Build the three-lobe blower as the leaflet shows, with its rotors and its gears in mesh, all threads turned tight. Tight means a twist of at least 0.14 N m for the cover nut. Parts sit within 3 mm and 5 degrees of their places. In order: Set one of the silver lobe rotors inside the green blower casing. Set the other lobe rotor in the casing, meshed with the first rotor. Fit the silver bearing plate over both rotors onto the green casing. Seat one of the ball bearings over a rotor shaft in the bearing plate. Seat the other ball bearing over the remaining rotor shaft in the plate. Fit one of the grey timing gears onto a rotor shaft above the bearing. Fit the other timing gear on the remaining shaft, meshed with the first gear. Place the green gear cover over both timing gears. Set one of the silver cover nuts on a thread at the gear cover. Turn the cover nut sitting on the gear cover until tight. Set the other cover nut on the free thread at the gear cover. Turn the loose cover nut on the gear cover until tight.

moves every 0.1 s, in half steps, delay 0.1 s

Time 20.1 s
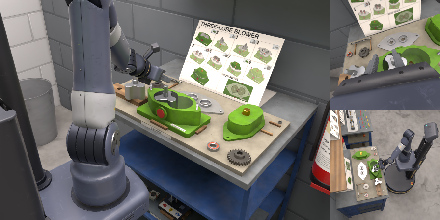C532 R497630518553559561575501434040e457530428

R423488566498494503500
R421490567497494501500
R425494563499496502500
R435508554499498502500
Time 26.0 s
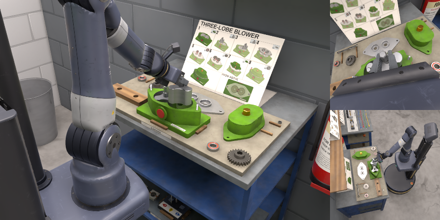C532 R516627502559562553567500425019e457529418

hold
hold
R499496497501500498500
hold
hold
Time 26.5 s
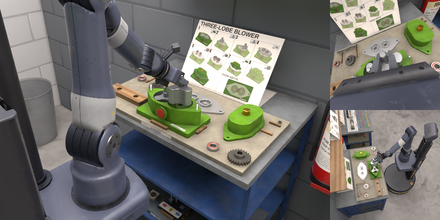C532 R516627502559561553567500425019e457529418

hold
R498500499501498498500
R497506501501496498500
R497514501
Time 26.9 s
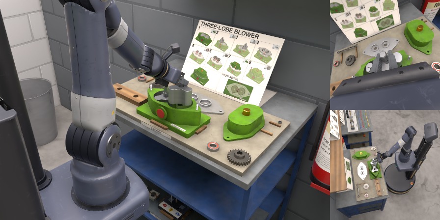C532 R516627502559561553567500426019e458529419

R498518499
R499520497501500498500
R499518497
R499510497
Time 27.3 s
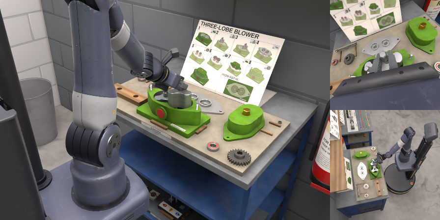C532 R515632502559560554568500427019e460529423

hold
hold
R499506497
R499516497
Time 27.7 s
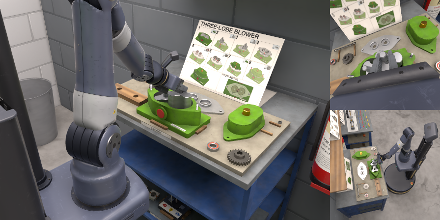C532 R515633502559560554568500427019e460530425

R499524497
R499524497
R499524497
R498520499
